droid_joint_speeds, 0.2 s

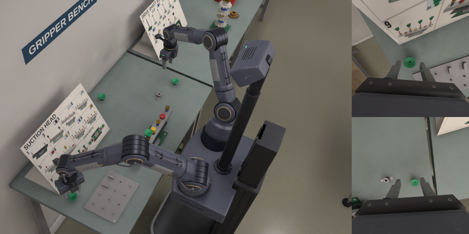R joints 3 30 -27 82 -6 62 -14, 482 -420 133, 0 -1 -100, -16 -99 1, 52. L joints 18 39 -12 77 -12 56 -47, 509 445 59, 1 0 -100, -45 -90 0, 52. Torso joints 540. Base. Camera -67 1016 1571, 19 -60 -77, -90 -43 12

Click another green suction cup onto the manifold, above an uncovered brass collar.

[0.00, 0.00, 0.00, 0.00, 0.00, 0.00, 0.00, 0.52, 0.04, 0.07, 0.00, 0.04, 0.00, -0.12, -0.01, 0.53, 0.000, 0.000, 0.000, 0.00]
